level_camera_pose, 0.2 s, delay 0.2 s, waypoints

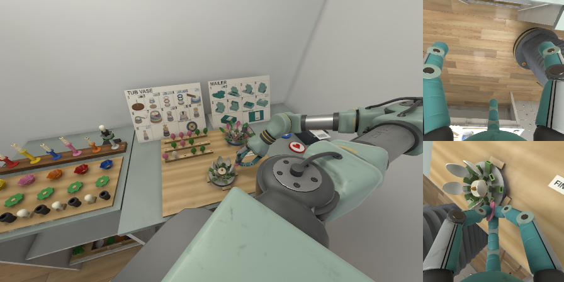R 130 513 388, -56 83 -10, 81 56 17, 3, tips 0 -12 146, 7 4 145, -7 4 145. L -622 269 -5, 0 100 0, 63 0 78, 142, tips 0 82 147, 71 -41 147, -71 -41 147. Base. Head -51 45. Camera 609, 0 70 71, 100 0 0
R533628347444583490581556517003t500500500i500500500m500500500 L345567249500600500563500578142t500500500i500500500m500500500 B500500500 E500500

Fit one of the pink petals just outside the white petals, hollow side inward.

R531632346444582491581557517000t500514492i494490494m507490494
